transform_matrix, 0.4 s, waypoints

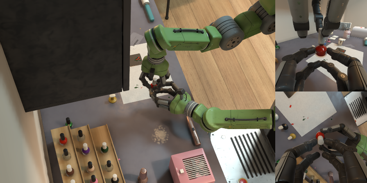R 558 -108 925, 0 0 -100, -84 55 0, 14, tips 18 -15 147, 18 15 147, -18 9 147, -18 -11 146. L 544 -117 856, 59 -79 -17, -80 -60 0, 22, tips 18 18 146, 18 -20 146, -18 -5 145, -18 5 145. Camera 901 776 2319, -17 -52 -84, -96 27 3
right matrix: -0.545 -0.838 -0.001 0.558 -0.838 0.545 0.000 -0.108 0.001 0.001 -1.000 0.925; gripper: 0.014; thumb: 0.018 -0.015 0.147; index: 0.018 0.015 0.147; middle: -0.018 0.009 0.147; ring: -0.018 -0.011 0.146
left matrix: 0.104 -0.798 0.594 0.544 -0.134 -0.603 -0.786 -0.117 0.986 0.002 -0.169 0.856; gripper: 0.022; thumb: 0.018 0.018 0.146; index: 0.018 -0.020 0.146; middle: -0.018 -0.005 0.145; ring: -0.018 0.005 0.145

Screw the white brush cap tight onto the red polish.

right matrix: -0.545 -0.838 -0.002 0.558 -0.838 0.545 0.000 -0.108 0.001 0.002 -1.000 0.925; gripper: 0.009; thumb: 0.018 -0.010 0.145; index: 0.018 0.010 0.145; middle: -0.018 0.001 0.144; ring: -0.018 -0.003 0.144
left matrix: 0.104 -0.798 0.594 0.544 -0.134 -0.603 -0.786 -0.116 0.986 0.002 -0.169 0.856; gripper: 0.007; thumb: 0.018 -0.001 0.137; index: 0.018 0.008 0.133; middle: -0.018 0.021 0.129; ring: -0.018 -0.021 0.129
